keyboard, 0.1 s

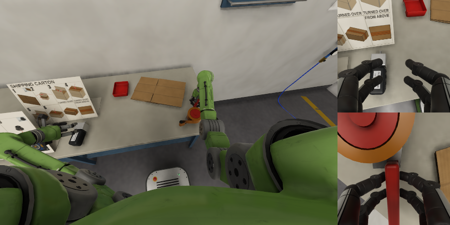R 211 699 508, 0 100 0, -88 0 48, 15, tips 18 -17 145, 18 14 145, -18 14 146, -18 -17 146. L -547 573 255, 1 79 62, 100 0 -1, 41, tips 18 28 147, 18 -28 147, -18 -28 147, -18 28 147. Base. Head -9 58. Camera 757, 0 85 52, 100 0 0

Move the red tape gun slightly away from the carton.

R> d2 w3 q4 x15 L> x1
